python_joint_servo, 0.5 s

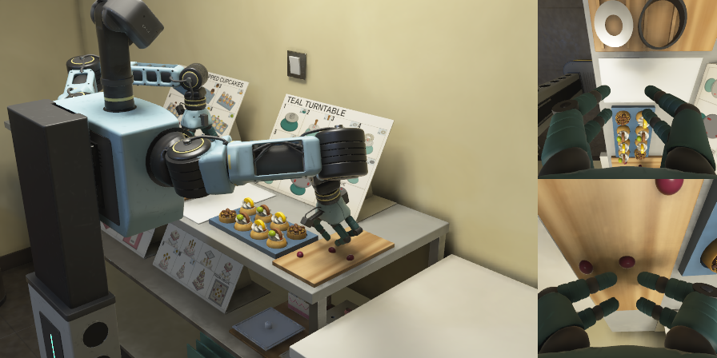R joints 103 49 -125 110 73 -57 -20, 502 -216 32, 29 -1 -96, 6 100 0, 21, tips 19 -19 109, 19 19 109, -19 19 109, -19 -18 109. L joints 112 66 -106 119 -81 89 52, 413 253 165, 0 0 -100, 100 0 0, 43, tips 19 30 131, 19 -30 131, -19 -30 131, -19 29 131. Torso joints 708. Base. Camera -552 -1180 774, 60 70 -37, 76 -65 -1
right.servo_j([1.805, 0.859, -2.174, 1.912, 1.272, -0.994, -0.357])
right.gripper.move(0.021)
right.move_thumb(0.019, -0.019, 0.109)
right.move_index(0.019, 0.019, 0.109)
right.move_middle(-0.019, 0.019, 0.109)
right.move_ring(-0.019, -0.018, 0.109)
left.servo_j([1.946, 1.152, -1.857, 2.083, -1.415, 1.547, 0.903])
left.gripper.move(0.043)
left.move_thumb(0.019, 0.030, 0.131)
left.move_index(0.019, -0.030, 0.131)
left.move_middle(-0.019, -0.030, 0.131)
left.move_ring(-0.019, 0.029, 0.131)
torso.move(0.708)
base.move(0.000, 0.000, 0.000)

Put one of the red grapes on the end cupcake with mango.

right.servo_j([1.772, 0.855, -2.166, 1.901, 1.238, -0.990, -0.329])
right.move_index(0.019, 0.018, 0.110)
right.move_middle(-0.019, 0.018, 0.109)
left.servo_j([1.940, 1.152, -1.862, 2.084, -1.421, 1.540, 0.903])
left.move_middle(-0.019, -0.029, 0.131)
torso.move(0.712)
